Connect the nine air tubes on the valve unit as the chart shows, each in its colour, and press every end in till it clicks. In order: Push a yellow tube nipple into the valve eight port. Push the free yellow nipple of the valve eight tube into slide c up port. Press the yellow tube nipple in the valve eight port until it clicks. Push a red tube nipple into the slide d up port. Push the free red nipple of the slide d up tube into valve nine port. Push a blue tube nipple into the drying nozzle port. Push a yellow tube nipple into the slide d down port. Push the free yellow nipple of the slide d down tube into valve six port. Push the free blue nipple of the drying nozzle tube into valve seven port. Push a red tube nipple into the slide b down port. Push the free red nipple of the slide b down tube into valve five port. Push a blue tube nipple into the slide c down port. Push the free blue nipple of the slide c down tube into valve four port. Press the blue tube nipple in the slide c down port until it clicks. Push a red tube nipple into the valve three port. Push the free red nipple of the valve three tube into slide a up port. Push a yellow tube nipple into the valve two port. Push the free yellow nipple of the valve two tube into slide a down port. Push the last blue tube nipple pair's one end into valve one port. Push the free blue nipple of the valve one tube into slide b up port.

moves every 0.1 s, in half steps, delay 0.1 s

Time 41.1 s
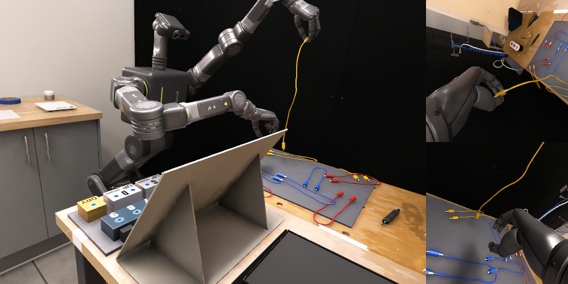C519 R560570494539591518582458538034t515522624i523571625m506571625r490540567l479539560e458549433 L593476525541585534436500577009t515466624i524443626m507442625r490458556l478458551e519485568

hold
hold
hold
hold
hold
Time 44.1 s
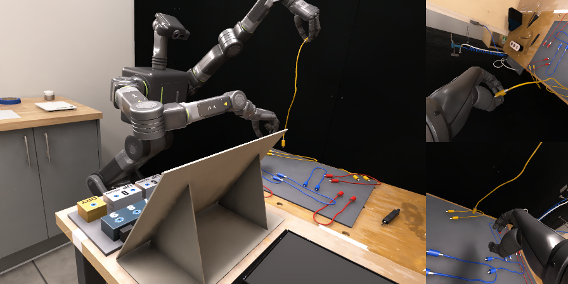C519 R560570494539591518582458538034t515522624i523571625m506571625r490540567l479539560e458549433 L593476525541585534436500577009t515466624i524443626m507442625r490458556l478458551e519485568

hold
hold
hold
hold
hold
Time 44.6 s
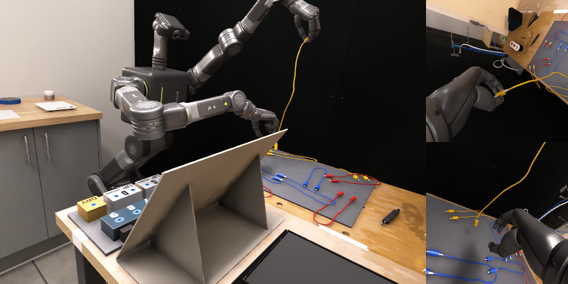C519 R560570494539591518582458538034t515522624i523571625m506571625r490540567l479539560e458549433 L593476525541585534436500577009t515466624i524443626m507442625r490458556l478458551e519485568

hold
Lt503486495
hold
hold
hold
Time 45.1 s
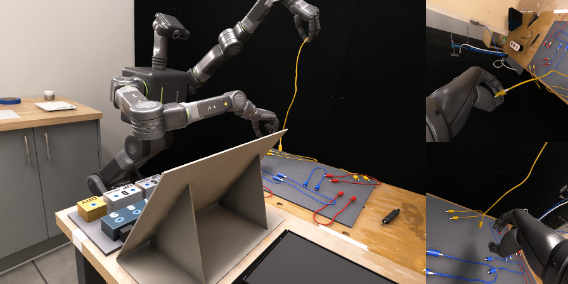C519 R560570494539591518582458538034t515522624i523571625m506571625r490540567l479539560e458549433 L593476525541585534436500577009t516466624i524442626m507442625r490458556l478458551e519485568

hold
hold
hold
hold
hold
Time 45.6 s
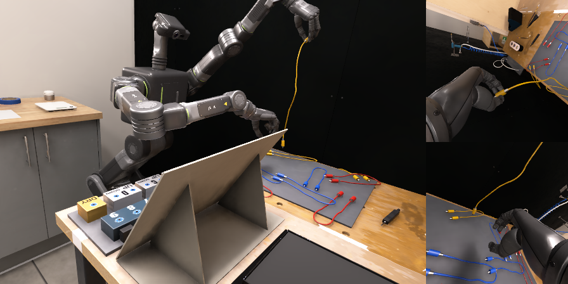C519 R560570494539591518582458538034t515522624i523571625m506571625r490540567l479539560e458549433 L593476525541585534436500577009t516466624i524442626m507442625r490458556l478458551e519485568

hold
hold
hold
hold
hold
